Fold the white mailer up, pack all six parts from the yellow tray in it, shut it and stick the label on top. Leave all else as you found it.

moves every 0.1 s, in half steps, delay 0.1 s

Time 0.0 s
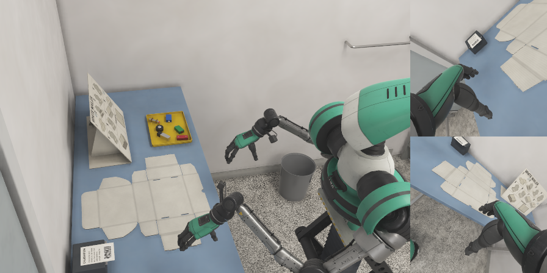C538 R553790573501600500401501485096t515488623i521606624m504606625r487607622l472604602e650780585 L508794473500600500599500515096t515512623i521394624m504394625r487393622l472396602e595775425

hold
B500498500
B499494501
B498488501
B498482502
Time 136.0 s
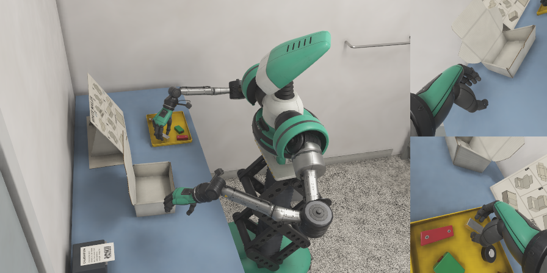C538 R465825655500600500442500418034t516523624i524572625m506572625r490540566l478539560e556782698 L491792507484599506591517463052t515487624i521420625m504420625r487419621l472417609e599754464

Rt500504500i500496500m500496500r501500500
R500496500t500504500i500496500m500496500
R500486500t500504500i500496500m500496500
R501466501t500504500i500496500m500496500
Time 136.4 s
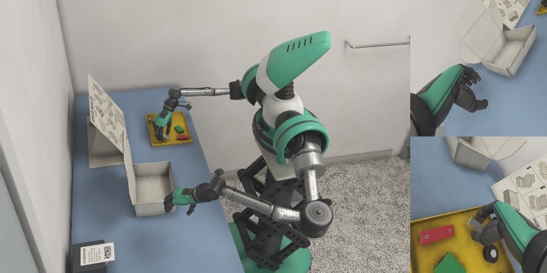C538 R465826655500600500442500418027t515526624i524568625m506568625r490540566l478539560e556782698 L491792507484599506591517463052t515487624i521420625m504420625r487419621l472417609e599754464

R501432501t500504500i500496500m500496500
R500420500t500504500i500496500m500496500
R501448499t499504500i500495500m500496500
Rt499504500i500495500m500495500
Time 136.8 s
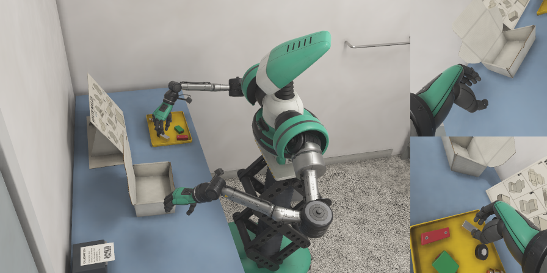C538 R465815655500600500442500418017t516531624i524563625m506563625r491540566l478539560e555779700 L491792507484599506591517463052t515487624i521420625m504420625r487419621l472417609e599754464

Rt500504500i500495500m500495500
R499500501t500504500i500495500m500495500
Rt500504500i500495500m500495500
Rt500504500i500495500m500495500
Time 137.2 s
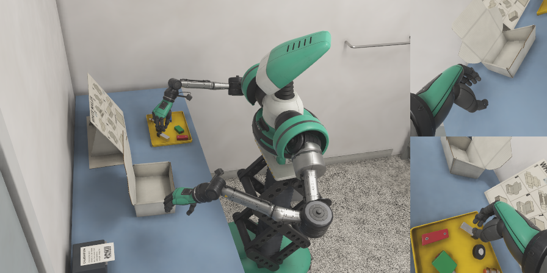C538 R465813655500600500442500418006t515535624i524557625m506557625r491540566l478539560e555778701 L491792507484599506591517463052t515487624i521420625m504420625r487419621l472417609e599754464

Rt500504500i500495500m500495500
Rt500505500
Rt500504499i500498499m500499499
Rt502519492i497490496m499491495r500500498l501500498
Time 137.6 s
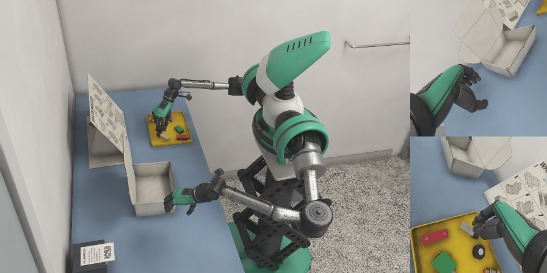C538 R465813655500600500442500418000t515540625i524551626m506551625r491540566l478539560e555778701 L491792507484599506591517463052t515487624i521420625m504420625r487419621l472417609e599754464

Rt504533483i495483492m498484491r500500497l501500497
Rt506538477i494480490m498481488l501500498
R500496500t504527485i497488494m499490493
R500490500t501500497i499506499m500508499r500500501l500500501
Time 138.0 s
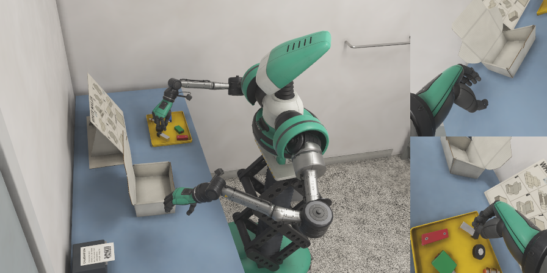C538 R465813655500600500442500418000t515546623i524549625m506548624r491540564l479539557e555778701 L491792507484599506591517463052t515487624i521420625m504420625r487419621l472417609e599754464

R500490500t500476502i500522501m501521502r500500502l500500502
R500494500t499470503i499526501m501525502
Ri500519500m501520502r499500502
Ri499508500l500500501
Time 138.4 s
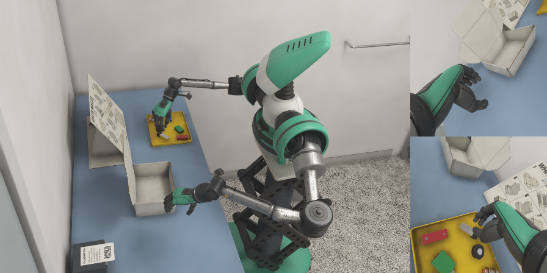C538 R465811655500600500442500418021t516530624i525567626m506566625r491540565l479539559e555778701 L491792507484599506591517463052t515487624i521420625m504420625r487419621l472417609e599754464

hold
hold
R500540500
R500576500t500504500i500496499m500497500
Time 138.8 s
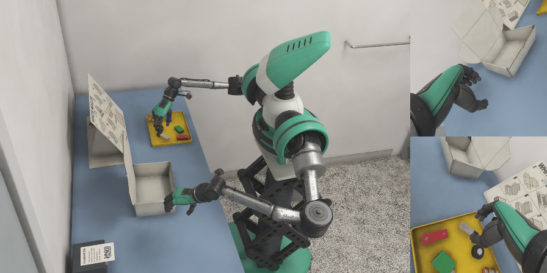C538 R465811655500600500442500418042t515518624i524576626m507576625r490540566l479539560e554778701 L491792507484599506591517463052t515487624i521420625m504420625r487419621l472417609e599754464

R501578499t500505500m500498500
R500550500t501513498i500493499m499495499r500501498l500500498
R500526500t500503500i500496500m500496500r500501500l501500500
R500512500t500502500i500497500m500496500l501500500
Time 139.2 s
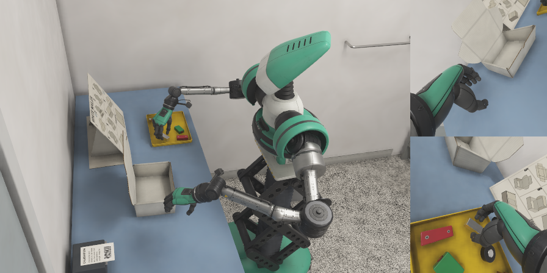C538 R465825655500600500442500418033t515524624i524571625m506573625r490540566l479539559e556782698 L491792507484599506591517463052t515487624i521420625m504420625r487419621l472417609e599754464

Rt499500501i500497501m500496501r500500501l500500501
R500498500i500497500m500496500
R500490500t500503500i500496500m500495500
R501474501t500504500i500495500m500495500
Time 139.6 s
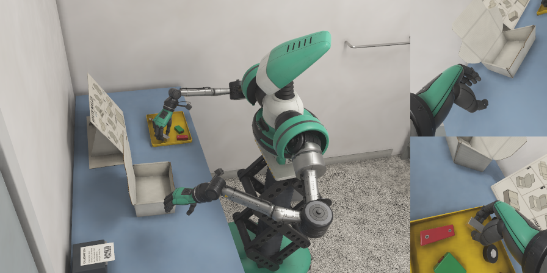C538 R465826655500600500442500418024t515527624i524566625m506567625r490540566l478539560e556782698 L491792507484599506591517463052t515487624i521420625m504420625r487419621l472417609e599754464

R500442500t500504500m500495500
R501418499t500499500i500501500m500495500
R501438499i500502500m500495500
R500474500m500495500
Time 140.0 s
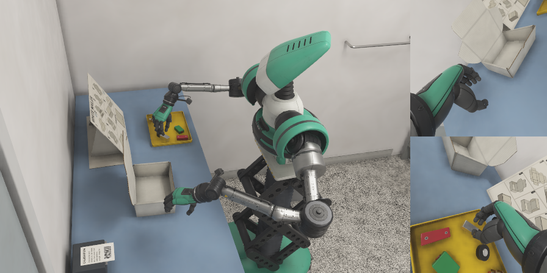C538 R465816655500600500442500418017t515530624i524563625m506561625r490540566l478539560e555779700 L491792507484599506591517463052t515487624i521420625m504420625r487419621l472417609e599754464

Rm500495500
Rm500495500
Rm500495500
Rt500504499i500498499m500498499
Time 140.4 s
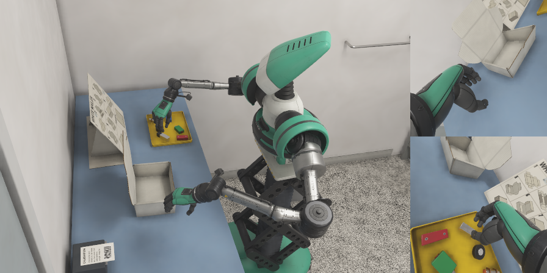C538 R465813655500600500442500418017t515528624i524565625m506555625r490540566l478539560e555778701 L491792507484599506591517463052t515487624i521420625m504420625r487419621l472417609e599754464

Rt502521494i499490497m499492495r500500498l501500498
Rt500503500i500497500m500498500r500499500l501500500
Rt500501501i500498501
Rt499496503i501500502r500500501l500500501
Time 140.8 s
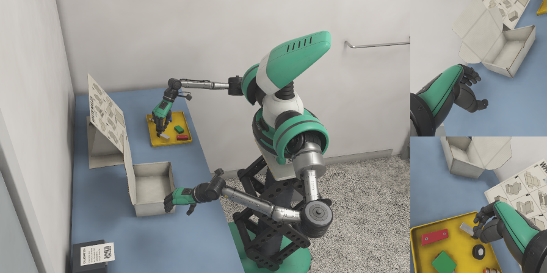C538 R465813655500600500442500418000t516539621i523558624m506549623r490540565l479539559e555778701 L491792507484599506591517463052t515487624i521420625m504420625r487419621l472417609e599754464

Rt500501501i500496500
Rt500504500i500495500
Rt500505500i500494500
Rt500504500i500495500
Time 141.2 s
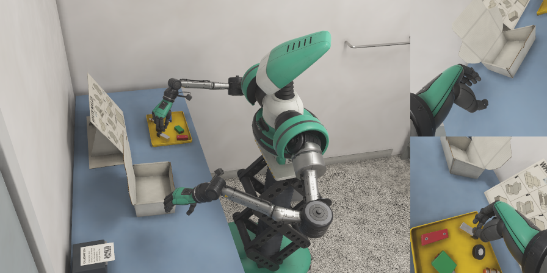C538 R465813655500600500442500418002t515536624i524557625m506551625r490540566l479539560e555778701 L491792507484599506591517463052t515487624i521420625m504420625r487419621l472417609e599754464

Rt500504500i500495500
Rt500504500m500499500
Rt502517493i498491496m499492495r500500498l500500498
Rt501513495i498495497m499494497
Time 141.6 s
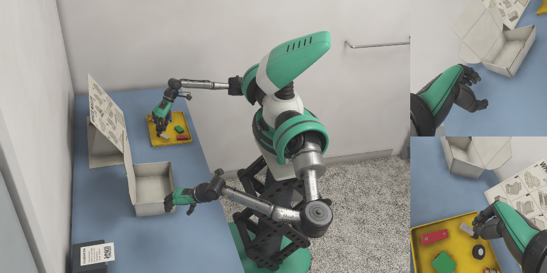C538 R465813655500600500442500418000t515540624i524551626m506551625r490540566l479539560e555778701 L491792507484599506591517463052t515487624i521420625m504420625r487419621l472417609e599754464

Rt500497498i500508500m500507499r500500499l500500499
Rt500480501i501520501m500522501r500500501l501500501
Rt500475501i500522500m500525501
Ri500518500m500518501
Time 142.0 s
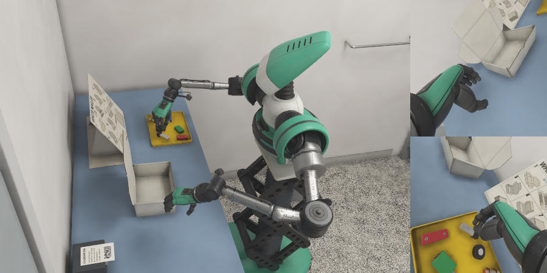C538 R465813655500600500442500418015t515533624i524563626m506563625r490540565l479539559e555778701 L491792507484599506591517463052t515487624i521420625m504420625r487419621l472417609e599754464

hold
Ri500503500
hold
hold
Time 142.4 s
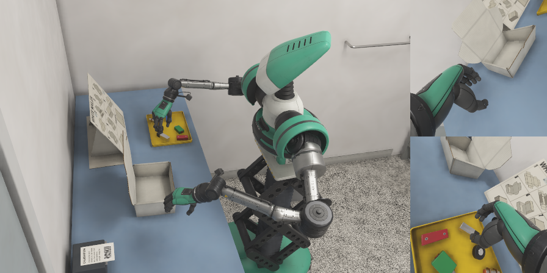C538 R465813655500600500442500418042t515518624i524575625m506575625r490540566l479539559e555778701 L491792507484599506591517463052t515487624i521420625m504420625r487419621l472417609e599754464

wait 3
R501538499
R503574497
R503578497
R500552500t500503500i500497500m500497500
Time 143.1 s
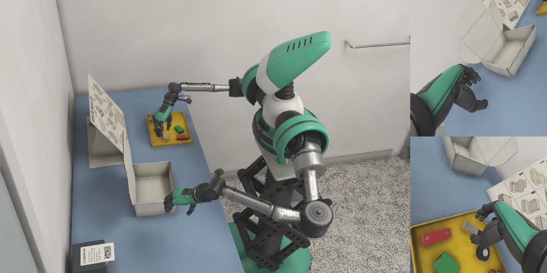C538 R465820654500600500442500418042t515518624i524575625m506575625r490540566l479539559e556781699 L491792507484599506591517463052t515487624i521420625m504420625r487419621l472417609e599754464

R500526500t500504500i500498500m500498499
R500512500t501515498i499493499m500493498r500500498l500500499
Rt500501500i500499500m500499500r500500501l500500501
Rt501511498i499495499m500495499r500500499l500500499
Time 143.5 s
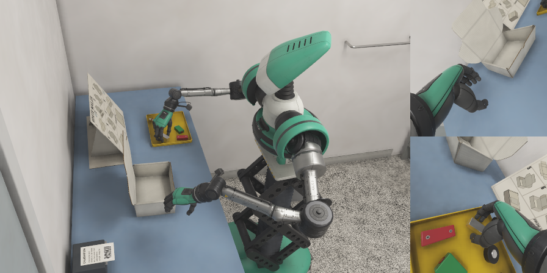C538 R465827654500600500442500418037t515521624i524572625m506572624r490540565l479539559e557783698 L491792507484598506591517463052t515487624i521420625m504420625r487419621l472417609e599754464

R500506500t501517496i499491498m500491498r500500497l500500498
Rt503529490i498485496m500485495r500500497l501500497
Rt503532486i498482495m499484494r500500497
Ri498482495m499485494r500500497l501501498
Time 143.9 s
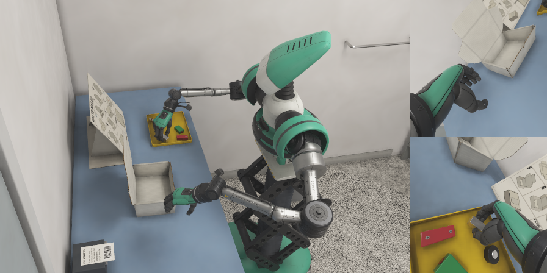C538 R465827654500600500442499418017t516533622i523567624m506565623r490540563l479539557e557783698 L491792507484599506591517463052t515487624i521420625m504420625r487419621l472417609e599754464

Rt503529486i498481494m499484493l501501498
R501500501t503530486i498479493m500483493r500500497l500500498
R501490501t503531485m499482493r500501497l500500498
R501462501l500500498
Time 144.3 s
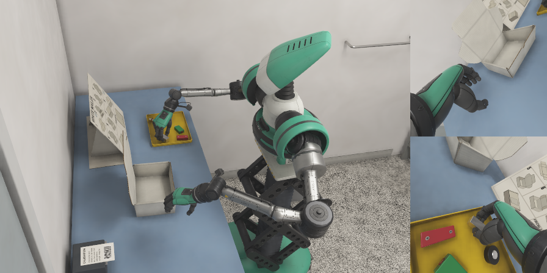C538 R465827654500600499442499418016t516534622i522566624m506564623r490540560l479540555e557783698 L491792507484599506591517463052t515487624i521420625m504420625r487419621l472417609e599754464

R500424500
R500422500r500501498l500501498
R501454499
hold
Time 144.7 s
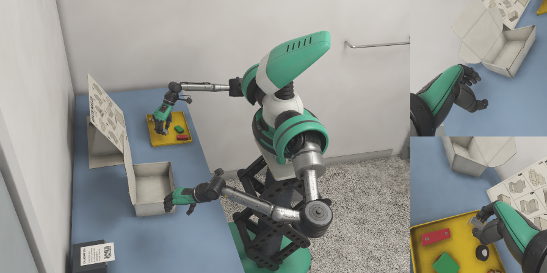C538 R465816654500600500442500418016t516533622i522565625m504563624r490541558l479540552e555779700 L491792507484599506591517463052t515487624i521420625m504420625r487419621l472417609e599754464

Rm501484492r499501499l500501499
hold
R504492473500508500500e499508493
R513476425500520500500e494514486
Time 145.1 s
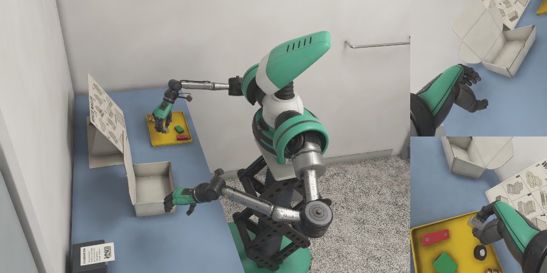C538 R465814654500600500442500418016t516533622i523565625m506563624r490542556l478541551e555779700 L491792507484599506591517463052t515487624i521420625m504420625r487419621l472417609e599754464

R520464384500530500500e484518479
R522460370500534500500e470522470
R521460368500536500500e457528458
R520460370499536501500e446534441
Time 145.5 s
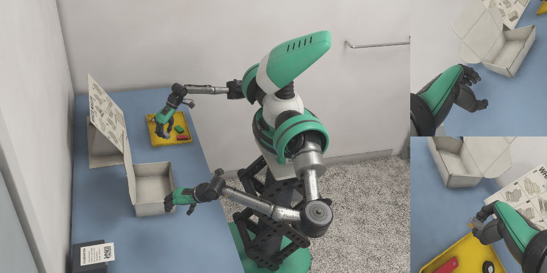C538 R469808634500600501428501430016t516533622i523565625m506563624r490542556l478542551e552782696 L491792507484599506591517463052t515487624i521420625m504420625r487419621l472417609e599754464

R515466371499536501500e438538421
R505476370499536501500e432538401
R497484367497536500500
R491490364499534499500
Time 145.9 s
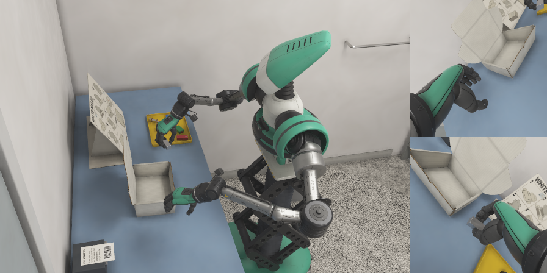C538 R472802607500600500413500451016t516533622i523565625m506563624r490542556l478542551e539790680 L491792507484599506591517463052t515487624i521420625m504420625r487419621l472417609e599754464

R483504367503536492500
R470522371506540477500
R472546401507532470500
R483572449507516470500e480484438
